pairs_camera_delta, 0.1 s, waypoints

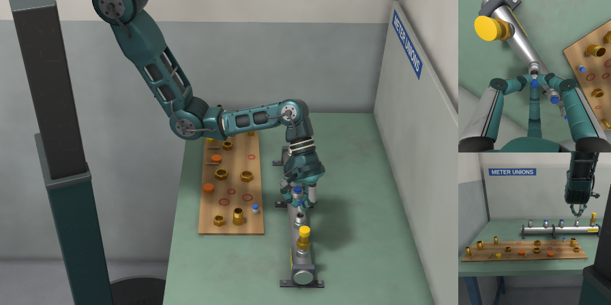R 183 127 1496, 0 80 60, -42 -54 73, 9, tips 0 -13 152, 11 6 152, -12 7 152. Base. Camera 1960, 0 -80 -60

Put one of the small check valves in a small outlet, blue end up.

position x=+0 y=+5 z=+4 rotation rx=-0.1 ry=+0.7 rz=+0.7 grip=-9 thumb thumb_x=+0 thumb_y=+12 thumb_z=-6 index index_x=-16 index_y=-10 index_z=-10 middle middle_x=+16 middle_y=-10 middle_z=-10 | base forward=+1 left=+0 turn_left=+0.0
